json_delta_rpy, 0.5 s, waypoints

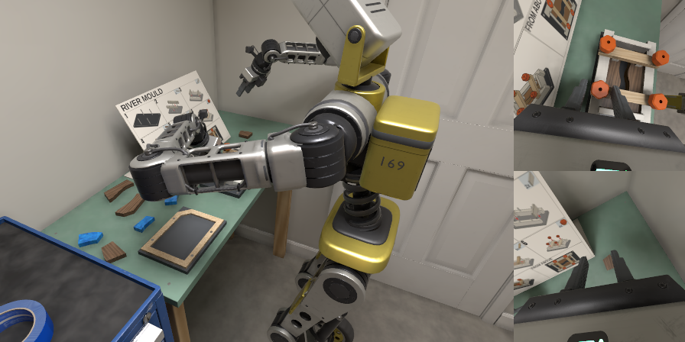R 531 -347 205, 58 -10 -81, -18 -98 0, 42. L 467 -44 82, 4 -60 -80, -100 -7 0, 44. Base. Camera -71 671 614, 39 -74 -55, -88 -48 2

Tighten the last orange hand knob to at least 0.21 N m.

{"right": {"position": {"x": -0.1, "y": 0.0, "z": 0.2}}, "left": {"position": {"x": -1.1, "y": -0.5, "z": -0.3}, "rotation": {"roll": 2.6, "pitch": 0.0, "yaw": 17.8}}}
